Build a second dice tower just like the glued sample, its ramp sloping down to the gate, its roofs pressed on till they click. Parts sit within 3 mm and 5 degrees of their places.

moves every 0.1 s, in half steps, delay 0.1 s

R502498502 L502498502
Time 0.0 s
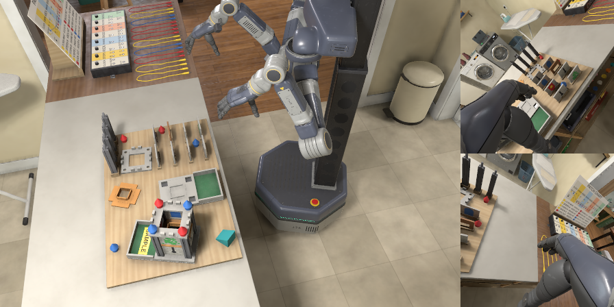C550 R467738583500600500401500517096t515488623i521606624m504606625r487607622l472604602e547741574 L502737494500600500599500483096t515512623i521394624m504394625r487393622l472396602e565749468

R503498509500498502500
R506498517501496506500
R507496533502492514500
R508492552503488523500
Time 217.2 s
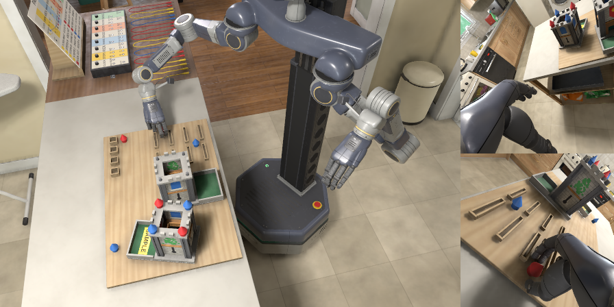C550 R420800536499600500535501406033t515523624i524571625m506571625r490540566l479539560e449735623 L574737430500600500574500567096t515512623i521394624m504394625r487393622l472396602e633750464

Rt500505500i500496500m500495500
Rt500504500i500496500m500495500
Rt500504500i500496500m500495500
Rt500504500i500496500m500495500
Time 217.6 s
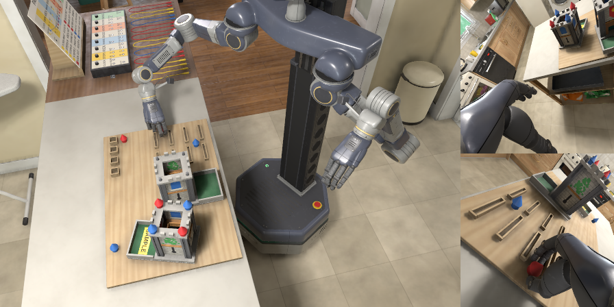C550 R420800537500600500535501406024t516527624i524567625m506565625r490540566l479539560e449736623 L574737430500600500574500567096t515512623i521394624m504394625r487393622l472396602e633750464

Rt499504500i500496500m500495500
Rt499504500i500496500m500495500
Rt500504500i500495500m500495500
Rt500500499i500495500m501500500
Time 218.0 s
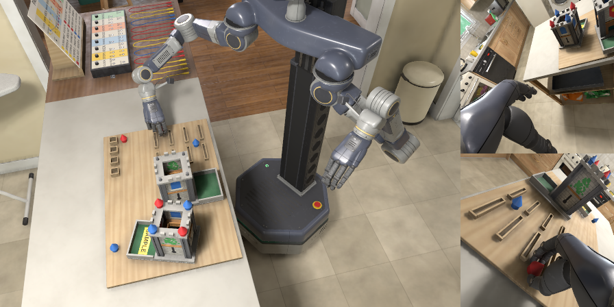C550 R420800536500600500535501406017t515530625i524562626m506561626r490540566l479539560e449736623 L574737430500600500574500567096t515512623i521394624m504394625r487393622l472396602e633750464

Rt500505498i499499499m500498498r500500499
Rt501512497i499498499m500496498r500500497l500500498
Rt502515496i499496498m500494497l500500497
Rt501511497m500495498r500500497
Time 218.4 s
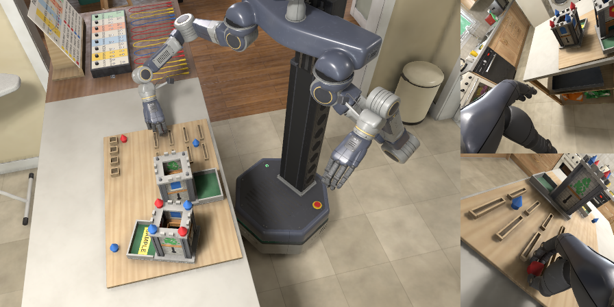C550 R420800537500600500535501406015t515532624i524563625m506561625r490540564l479539558e449736623 L574737430500600500574500567096t515512623i521394624m504394625r487393622l472396602e633750464

Rm500494498r500500497l501500497
Rr500500497
Rr500500497l501501498
Rr500500497l500500498
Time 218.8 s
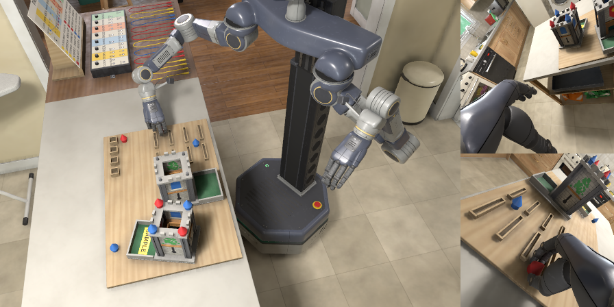C550 R420800537500600500535501406015t515532624i524562625m507561625r490540560l479539555e449736623 L574737430500600500574500567096t515512623i521394624m504394625r487393622l472396602e633750464

Rt500511497l500500498
R502492500m499494497r500501498l500500498
R502480500m499493497r500501498l500501498
R502458500t501512497i499494498
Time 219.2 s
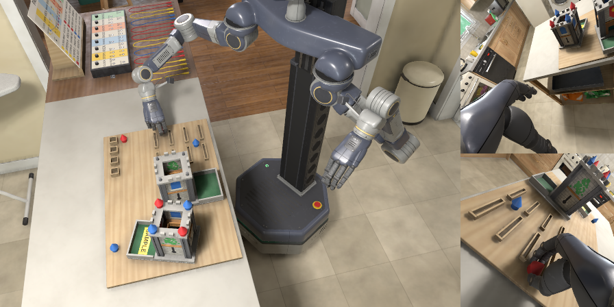C550 R420798536500600500535501406014t515532624i524562625m506560625r490540558l479540552e449735623 L574737430500600500574500567096t515512623i521394624m504394625r487393622l472396602e633750464

R503432496r500501499l500501499e493464505
R508414487l500501499e488454500
R512404475498498500500e485452494
R518406464t500513496r499501499e482452487
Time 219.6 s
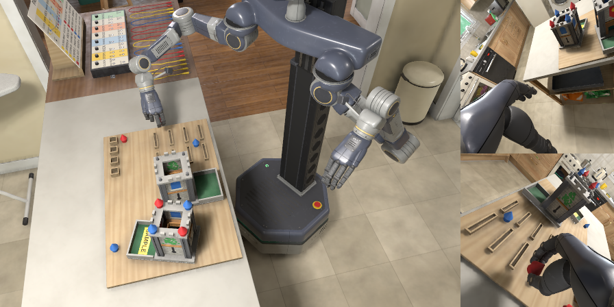C550 R422778532499600500535500406014t515532624i524562625m506560625r490541557l478541551e447726623 L574737430500600500574500567096t515512623i521394624m504394625r487393622l472396602e633750464

R524412451500498500500l500501500e474456472
R530422438500496498500r499502499e469460461
R531434428e467460453
R534446420498498500500e468464445
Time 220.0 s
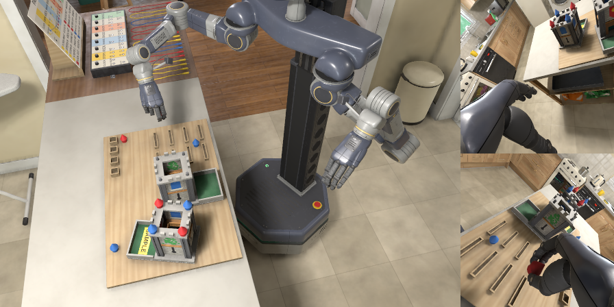C550 R428762518500600500537500407014t515532624i524562625m506560625r489543556l478542551e441716615 L574737430500600500574500567096t515512623i521394624m504394625r487393622l472396602e633750464

R539454417498496500500e469472439
R539462413498496500500e470472429
R540472409498496500500e473476423
R542480407496496499500e476486416
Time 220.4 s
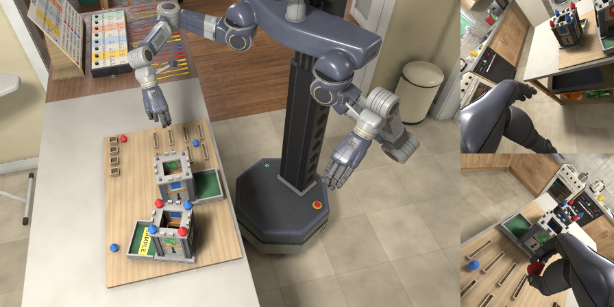C550 R437754498500600499540499408014t515532624i524562625m506560625r489543556l478542551e434710599 L574737430500600500574500567096t515512623i521394624m504394625r487393622l472396602e633750463

R540482407496496499500e482484416
R540488409498496500500
R542488407498496500500
R542488407e498494405
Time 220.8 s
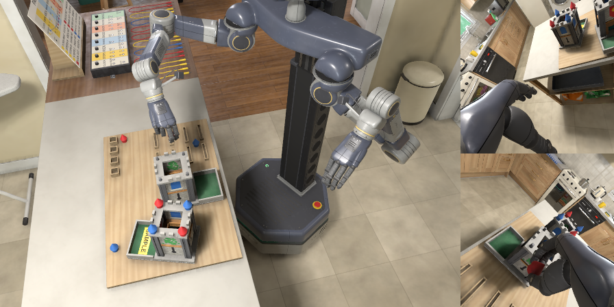C550 R445752479501600498543498410014t515532624i524562625m506560625r489543556l478542551e431707579 L574737430500600500574500567096t515512623i521394624m504394625r487393622l472396602e633750463

R542490407496498499500e506490408
R540494411496496499500e511494411
R537496417498496500500e517498416
R533498430
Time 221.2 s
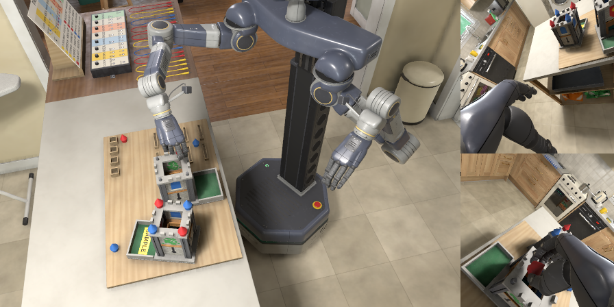C550 R453751459502600497545496411014t515532624i524562625m506560625r489543556l478542551e433705559 L574737430500600500574500567096t515512623i521394624m504394625r487393622l472396602e633750464

R526502445498498502500
R518508462
R509510481
R503508494498500500500
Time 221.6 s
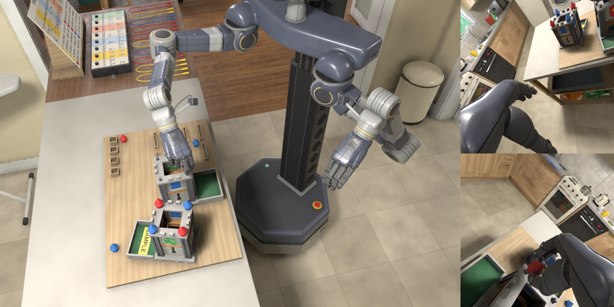C550 R458752449501600497546496411014t515532624i524562625m506560625r489543556l478542551e436707550 L574737430500600500574500567096t515512623i521394624m504394625r487393622l472396602e633750464

hold
hold
hold
R500500502498500502500
R500504502497500504500
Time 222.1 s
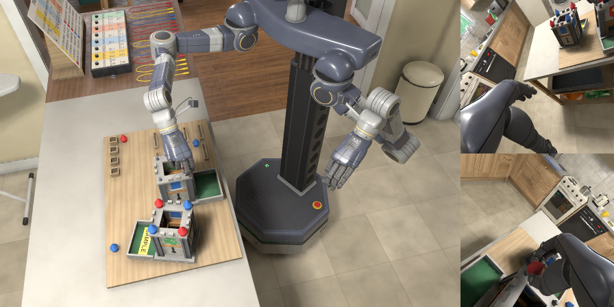C550 R458753449501600495546495411014t515532624i524562625m506560625r489543556l478542551e436708550 L574737430500600500574500567096t515512623i521394624m504394625r487393622l472396602e633750464

R499508504497500506500
R501508506495500507500
R501508504
R499508504
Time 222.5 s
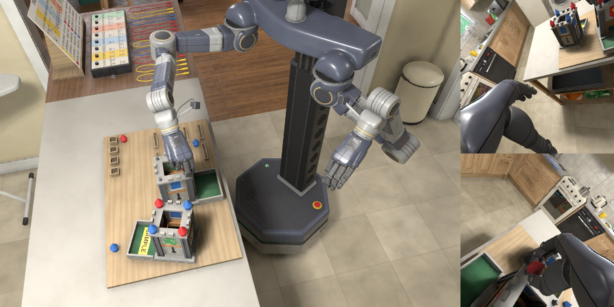C550 R458755449497600493546495411014t515532624i524562625m506560625r489543556l478542551e436708551 L574737430500600500574500567096t515512623i521394624m504394625r487393622l472396602e633750464

R500508502
R500506502500500502500
R501506504
R501506504
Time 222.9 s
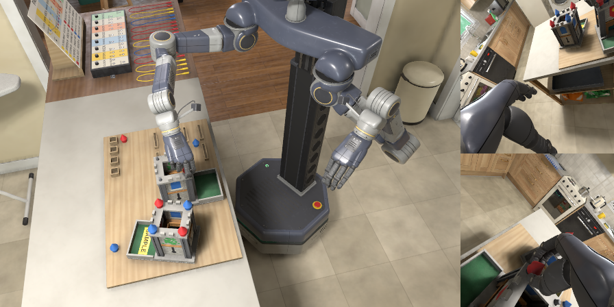C550 R457756449496600493546495411014t515532624i524562625m506560625r489543556l478542551e436709551 L574737430500600500574500567096t515512623i521394624m504394625r487393622l472396602e633750464

hold
hold
hold
R499502504500500498500e500498498
R499504504
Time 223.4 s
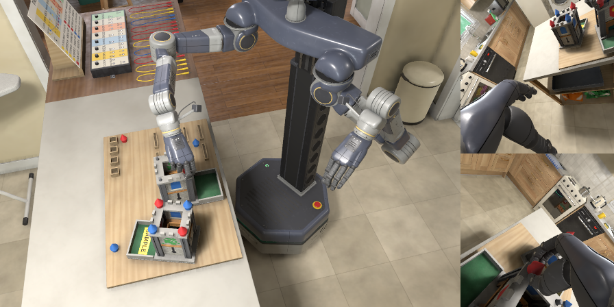C550 R457757449496600493546495411014t515532624i524562625m506560625r489543556l478542551e436709551 L574737430500600500574500567096t515512623i521394624m504394625r487393622l472396602e633750464

R499506504
Rt500510497i499495499m500495498
R502500502t500503499i500498499m500498499
Rt500499500i500501500m500501500
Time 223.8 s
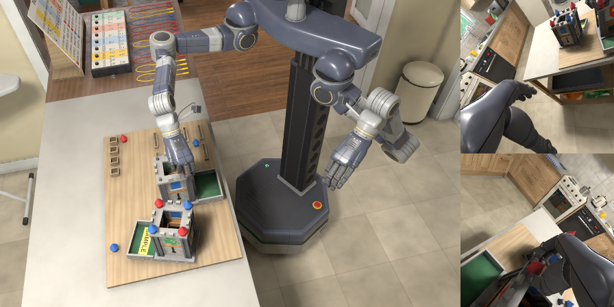C550 R457759449497600493546495411014t515532624i524562625m506561625r489543556l478542551e436709551 L574737430500600500574500567096t515512623i521394624m504394625r487393622l472396602e633750464

Rt500498500i500502500m500502500
Rt500497500i500503500m500503500
Rt500496500i500504500m500504500
Rt500494500i500505500m500507500r500498504l501498503
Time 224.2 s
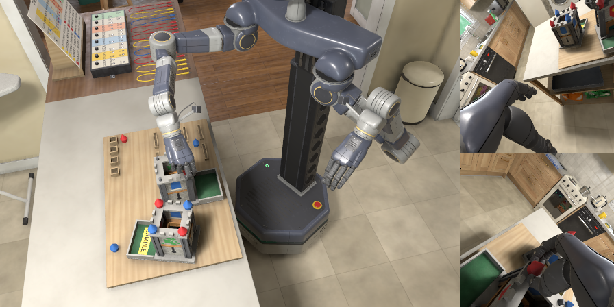C550 R458759449497600493546495411020t515529624i524565625m506564625r489543556l478542551e436709551 L574737430500600500574500567096t515512623i521394624m504394625r487393622l472396602e633750464

Ri500504500m500506500r500499503l501497504
Ri500503500r500498506l500499503
Rr500499504l500499502
Rr500500504l500500502
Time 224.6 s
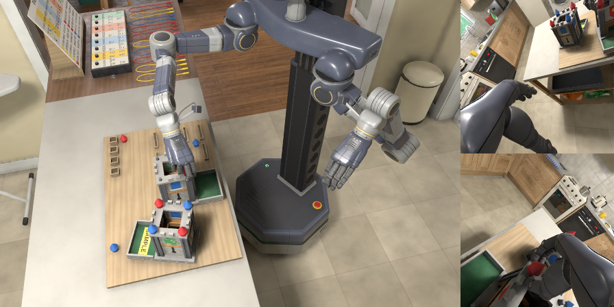C550 R458759449497600493546495411031t515524624i524570625m506570625r490541561l478540555e436709551 L574737430500600500574500567096t515512623i521394624m504394625r487393622l472396602e633750464

Rr500500502
Rr500500502l501500502
Rr500500502
Rl500500502
Rr500499501l500500502
R500492502502500498500r500499501
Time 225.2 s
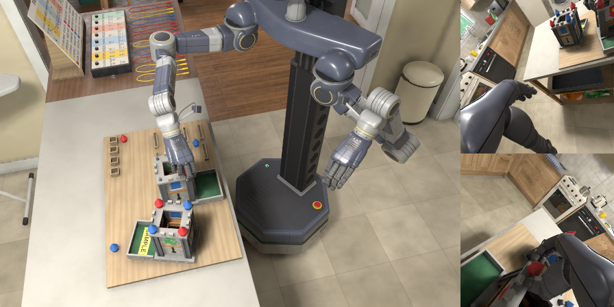C550 R458759449497600493546495411031t515524624i524570625m506570625r490541565l478539558e436709551 L574737430500600500574500567096t515512623i521394624m504394625r487393622l472396602e633750464

R500484502504500499500t500504500i500497500m500496500
R502474502507500497500t500510500i500490500m500495500
R502470502509500495500t500504500m500495500
R500476502507500497500t500504500i500496500m500495500
